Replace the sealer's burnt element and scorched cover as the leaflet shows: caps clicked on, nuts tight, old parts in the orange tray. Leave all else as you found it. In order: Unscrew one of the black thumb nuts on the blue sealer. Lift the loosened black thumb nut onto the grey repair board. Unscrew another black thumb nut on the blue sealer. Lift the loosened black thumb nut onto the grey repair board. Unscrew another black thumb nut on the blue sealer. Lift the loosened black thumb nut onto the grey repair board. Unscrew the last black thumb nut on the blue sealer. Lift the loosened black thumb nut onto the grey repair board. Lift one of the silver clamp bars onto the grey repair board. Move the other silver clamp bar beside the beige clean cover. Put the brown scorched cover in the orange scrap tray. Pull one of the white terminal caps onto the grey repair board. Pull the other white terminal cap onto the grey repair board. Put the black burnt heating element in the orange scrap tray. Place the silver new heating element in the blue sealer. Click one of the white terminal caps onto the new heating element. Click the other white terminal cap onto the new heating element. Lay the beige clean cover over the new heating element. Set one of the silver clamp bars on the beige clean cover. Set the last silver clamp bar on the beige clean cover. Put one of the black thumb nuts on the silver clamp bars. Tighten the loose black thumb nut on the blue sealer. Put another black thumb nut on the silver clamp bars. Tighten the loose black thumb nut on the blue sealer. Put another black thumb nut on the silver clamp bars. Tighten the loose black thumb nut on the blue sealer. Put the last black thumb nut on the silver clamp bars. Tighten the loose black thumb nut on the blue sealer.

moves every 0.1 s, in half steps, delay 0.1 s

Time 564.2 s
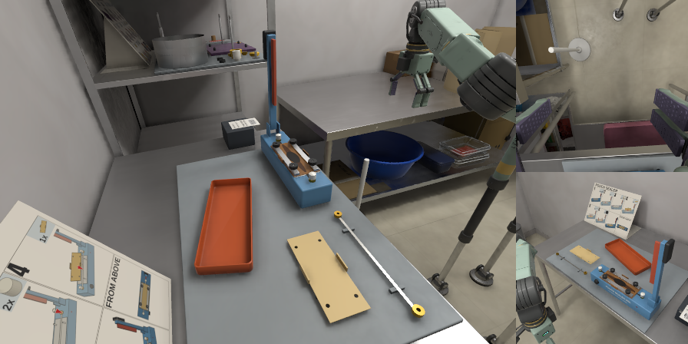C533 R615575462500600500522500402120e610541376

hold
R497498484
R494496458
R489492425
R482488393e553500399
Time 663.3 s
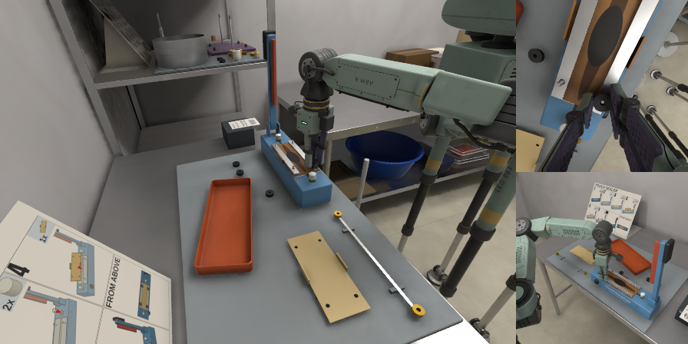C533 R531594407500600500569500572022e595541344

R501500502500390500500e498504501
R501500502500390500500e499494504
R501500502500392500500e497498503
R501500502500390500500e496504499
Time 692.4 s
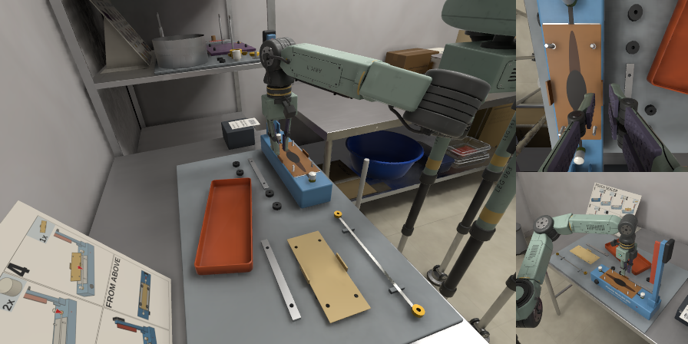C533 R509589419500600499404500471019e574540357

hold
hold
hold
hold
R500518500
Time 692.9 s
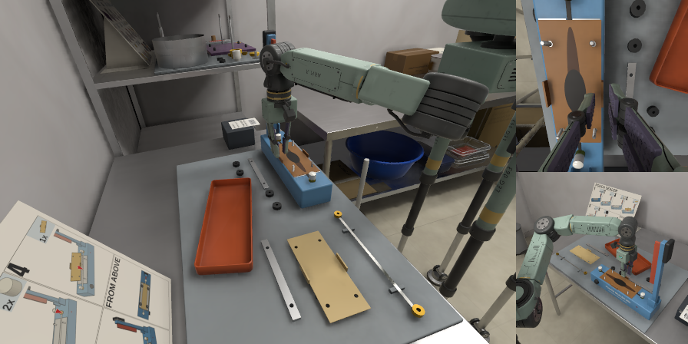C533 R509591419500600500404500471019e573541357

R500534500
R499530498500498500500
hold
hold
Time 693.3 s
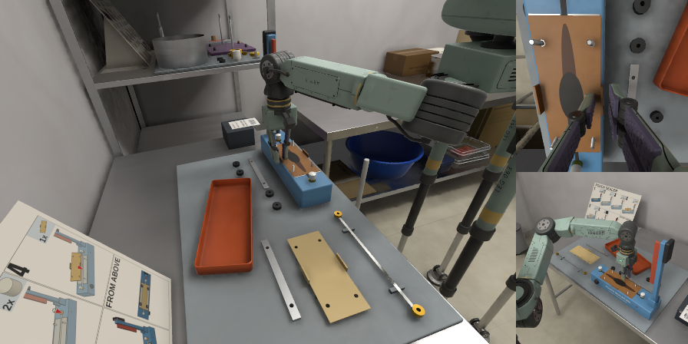C533 R509596419500600500404500470019e573543356

hold
R500500500500500500482
hold
hold
hold
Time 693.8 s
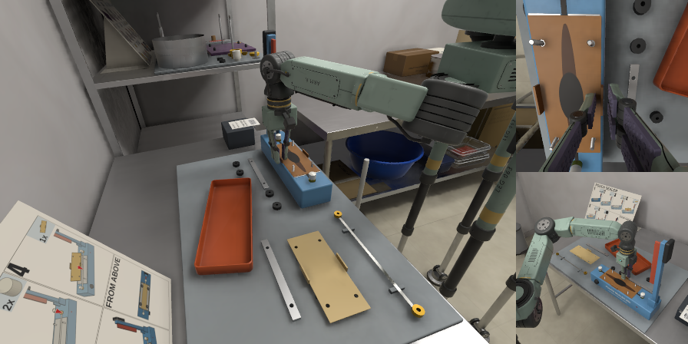C533 R509596419500600500405500470013e573543356

hold
hold
hold
hold
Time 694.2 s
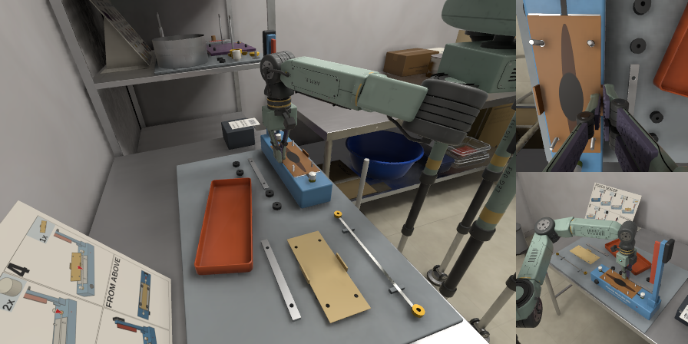C533 R509596419500600500405500470003e573543356

hold
hold
R500484500
R500470500
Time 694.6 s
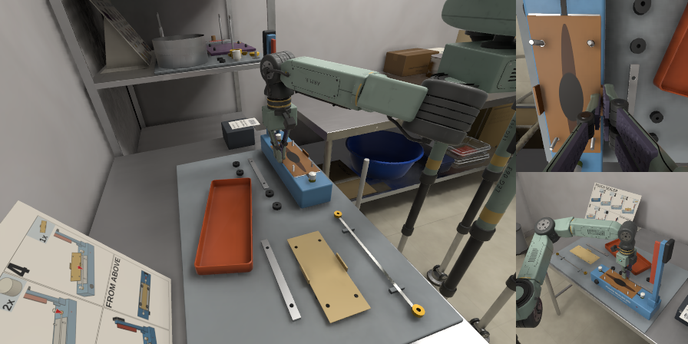C533 R509596419500600500404500470002e573543356

R500464500
R500470500
R500480500
hold
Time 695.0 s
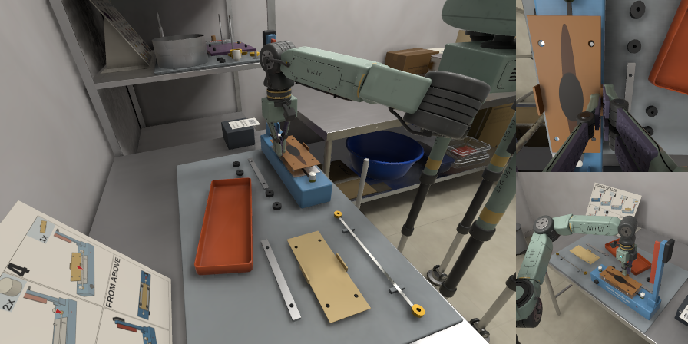C533 R509589419500600500405500470002e574540357

hold
hold
hold
R488490489500502500500
R473480472500506500500
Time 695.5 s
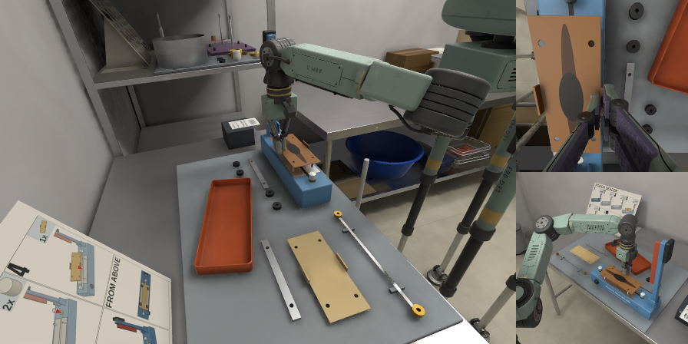C533 R509588419500600500405500470002e574540357

R449478448500508500500
R428486425500510500500
R413492409500512500500
R411498407499512502500
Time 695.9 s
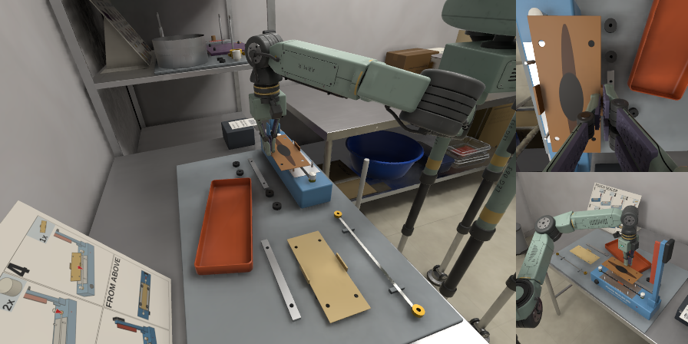C533 R499584408501600500403501476002e572541358

R409502403497512503500
R408508404497512503500
R408524406499512502500
R416540412499514502500
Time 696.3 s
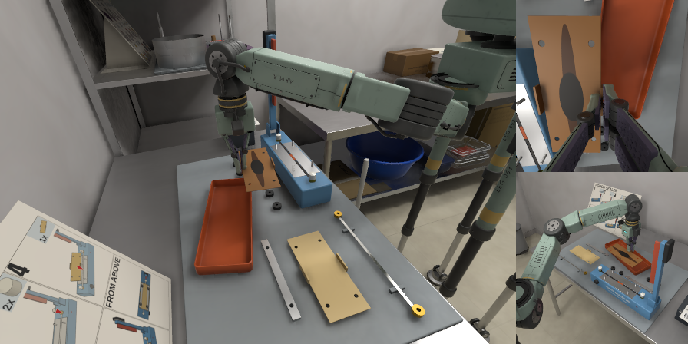C533 R480585388501600501401501485002e564545364

R437560433497514503500
R456572455497512503500
R477566478497508503500
R491548492
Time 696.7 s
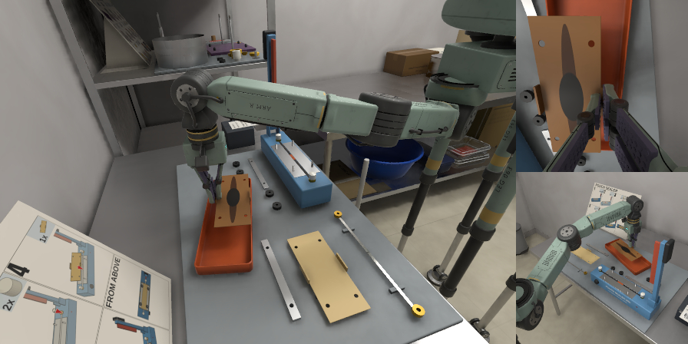C533 R466596373501600500400501494002e554553372

R498524499
hold
hold
hold
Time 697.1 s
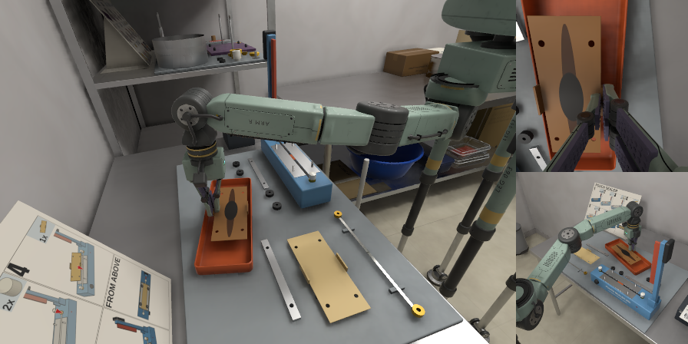C533 R465603372500600499400500496002e554556371

R500518500
R498536501
R500544500
R500538500
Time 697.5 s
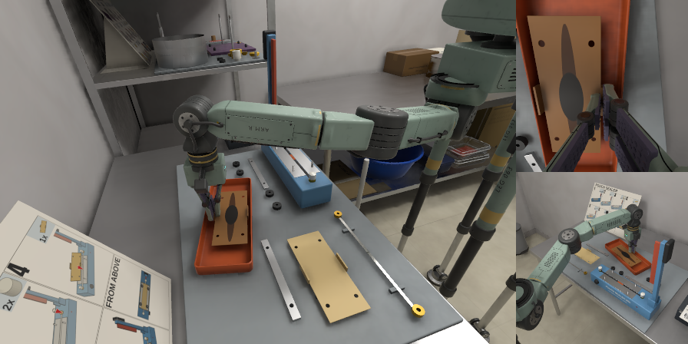C533 R464608373500600499400500496002e554557370

R500522500
R500508500
hold
hold
R500504500499500498510
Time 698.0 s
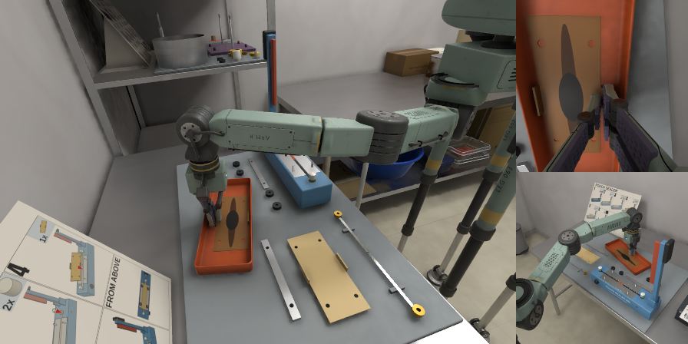C533 R464611372499600500400499496002e555560369

R500504500499500498508
hold
hold
hold
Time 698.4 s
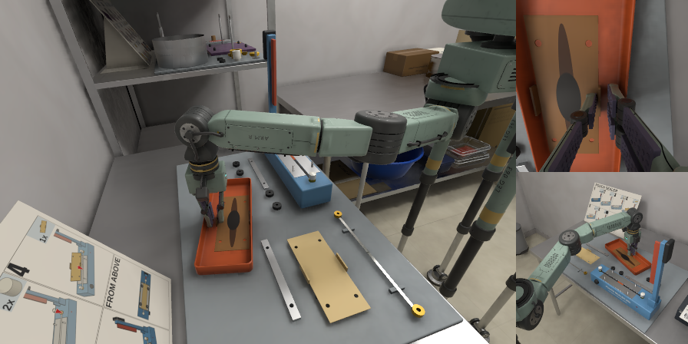C533 R464612372500600500400500496014e554560369

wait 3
R500478500
R501450502502500499517
R504420507504500501500
R512408519506500500500
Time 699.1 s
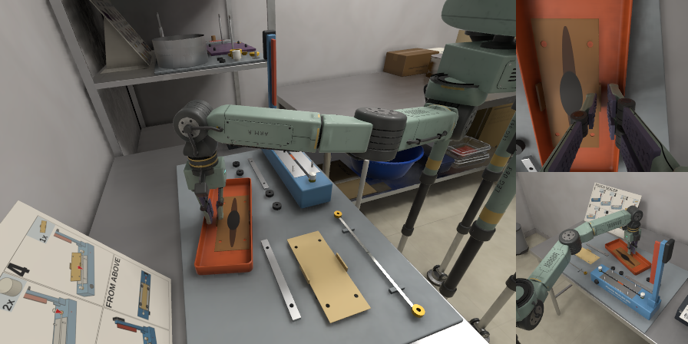C533 R464607373500600500400500495014e554558370

R526402547511500501500
R540410574513500500500
R553432591513500500500e531476470
R560452605513500500500
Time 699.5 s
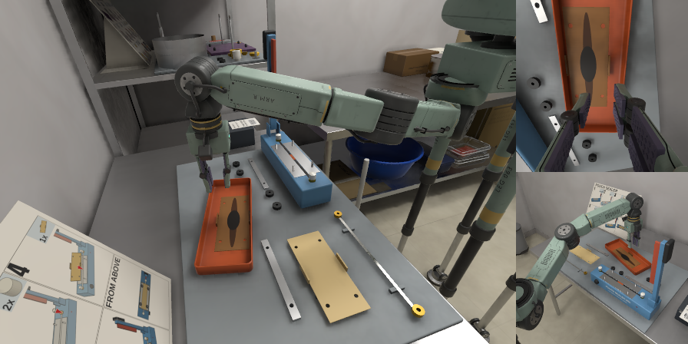C533 R470587382499600507400500495031e557548370

R566470612515500500500
R567484616514500498500
R567494616512500499500
R568498618512500499500
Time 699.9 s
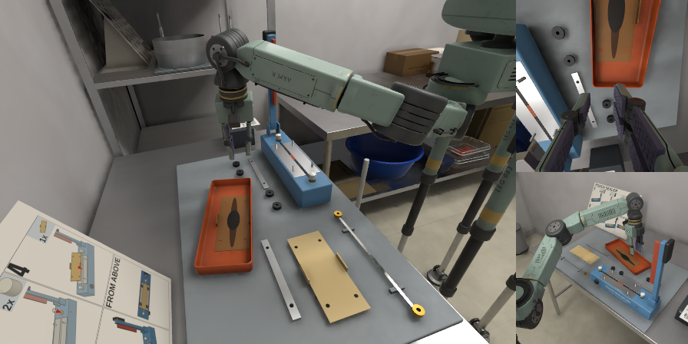C533 R483580405498599515400499495031e564546363

R568502618512500499500
R567504616512500499500
R565508615512500499500
R563510609512500499500e491512505
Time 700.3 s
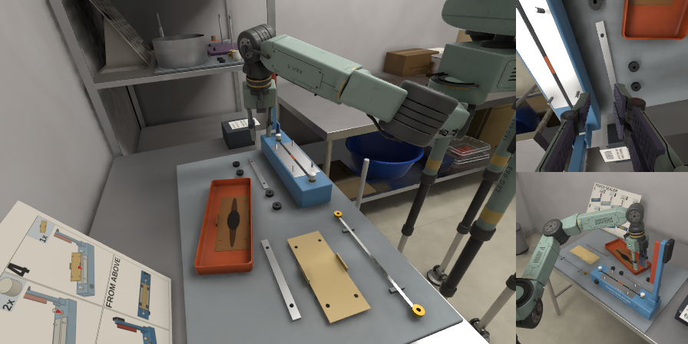C533 R497580430498597522400499495031e566545361

R555516595512500499500
R539520570510500499500
R523526543508500500500
R510528520
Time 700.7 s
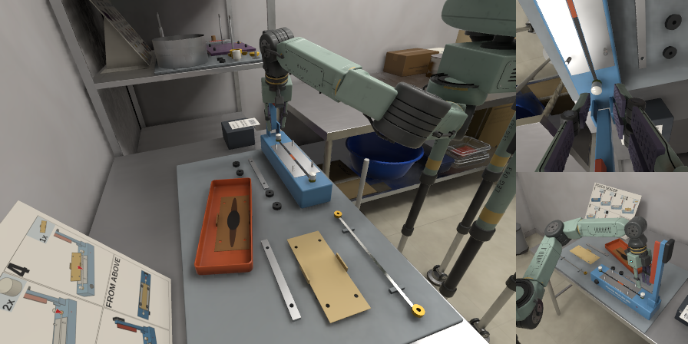C533 R509583449498596529400499495031e564547363

R504520505
hold
hold
hold
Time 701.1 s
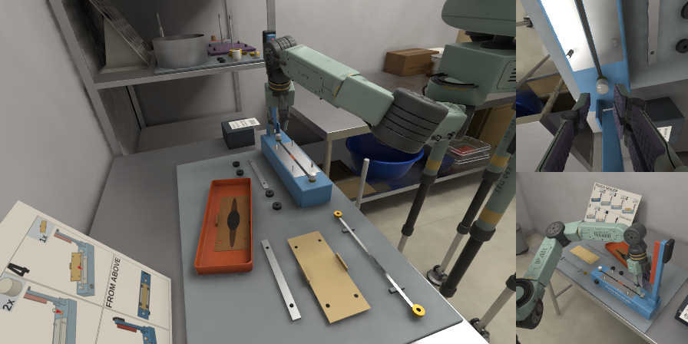C533 R510586452498595531400500495031e564549362

R498514499
R498528499
R500530500
R500526500
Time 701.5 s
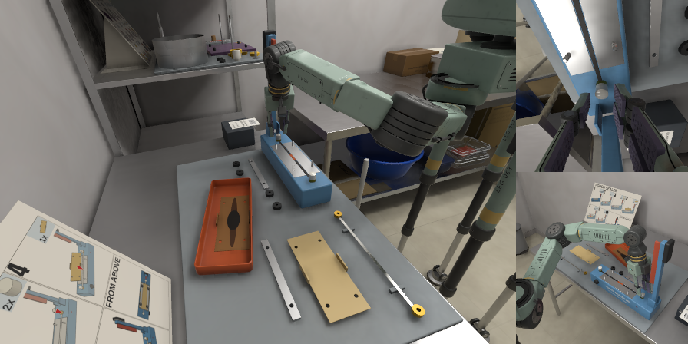C533 R510590451498595531400500495031e564550362

R500516500
R500506500
hold
R500500500500500500469
hold
